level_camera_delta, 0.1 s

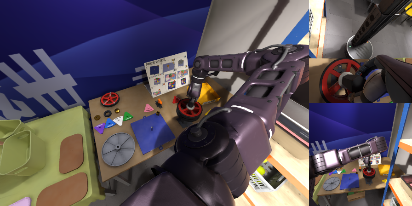R 223 478 447, 11 91 41, -23 42 -88, 36, tips 12 10 105, 20 58 106, 6 59 105, -9 34 55, -18 32 50. Base. Head -48 50. Camera 757, 0 77 64, 100 0 0

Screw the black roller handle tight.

R499501500500525500482t502520497i499492497m499490497r500500498l501501498 B500500500
